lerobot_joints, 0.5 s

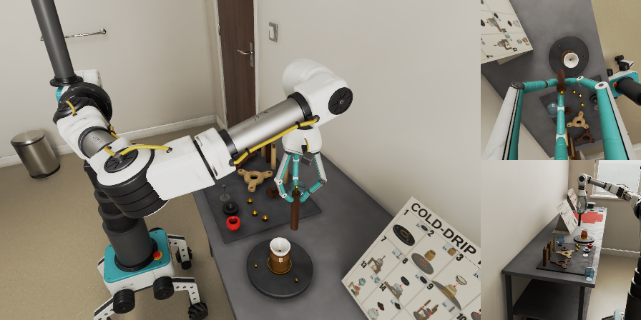R joints 110 75 -89 77 -90 106 55, 518 -521 1013, 0 1 -100, -61 79 1, 16, tips 0 -13 199, 13 8 199, -13 8 199. Torso joints 288. Base. Camera 230 -982 1497, 25 78 -57, 94 -34 -5
{"j1.pos": 110.3, "j2.pos": 74.6, "j3.pos": -89.4, "j4.pos": 76.9, "j5.pos": -89.5, "j6.pos": 105.8, "j7.pos": 54.8, "grip.pos": 9, "thumb_x.pos": 0.0, "thumb_y.pos": -12.9, "thumb_z.pos": 198.7, "index_x.pos": 12.8, "index_y.pos": 7.9, "index_z.pos": 199.2, "middle_x.pos": -12.9, "middle_y.pos": 7.5, "middle_z.pos": 199.3, "t1.pos": 288.2, "forward.pos": 0.0, "left.pos": 0.0, "turn_left.pos": 0.0}

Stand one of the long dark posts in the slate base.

{"j1.pos": 104.1, "j2.pos": 81.8, "j3.pos": -90.6, "j4.pos": 73.4, "j5.pos": -91.5, "j6.pos": 98.4, "j7.pos": 43.9, "grip.pos": 1, "thumb_x.pos": 0.0, "thumb_y.pos": 3.0, "thumb_z.pos": 192.8, "index_x.pos": -10.4, "index_y.pos": -5.3, "index_z.pos": 188.8, "middle_x.pos": 10.9, "middle_y.pos": -4.7, "middle_z.pos": 189.2, "t1.pos": 288.2, "forward.pos": 0.0, "left.pos": 0.0, "turn_left.pos": 0.0}
